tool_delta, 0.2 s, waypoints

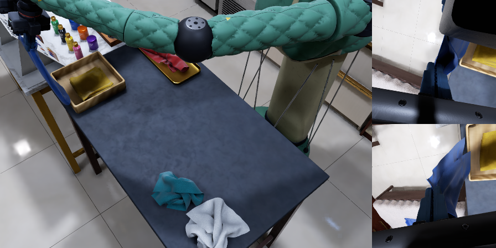R -566 762 935, -20 94 -29, 76 33 56, 2. L -509 762 859, -32 94 -12, 74 33 59, 2. Base. Camera 1104, 0 81 58, 100 0 0

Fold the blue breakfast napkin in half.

R499488501503500500503 L500489500504500499504 B500500500
